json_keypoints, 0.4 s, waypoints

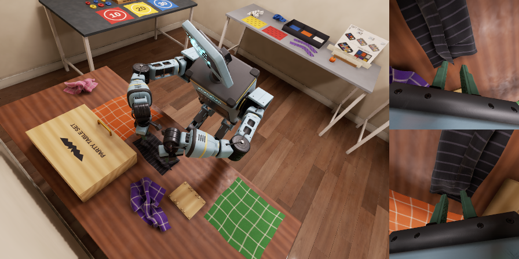R 585 -97 80, -11 -1 -99, 86 51 -10, 26. L 596 101 81, -11 -1 -99, -79 60 8, 26. Base. Camera 1048 412 1005, -58 -29 -76, -63 75 19
{"right": {"points": [598.5, -95.9, 199.1, 565.5, -108.4, 82.1, 604.9, -85.0, 77.6]}, "left": {"points": [609.2, 102.0, 200.2, 578.1, 115.1, 82.8, 614.7, 87.2, 79.0]}, "base": [0.0, 0.0, 0.000]}

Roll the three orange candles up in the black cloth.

{"right": {"points": [575.8, -103.1, 218.7, 552.4, -107.2, 98.8, 598.2, -102.0, 98.6]}, "left": {"points": [584.9, 109.5, 220.2, 562.9, 114.2, 100.1, 607.9, 103.8, 100.3]}}
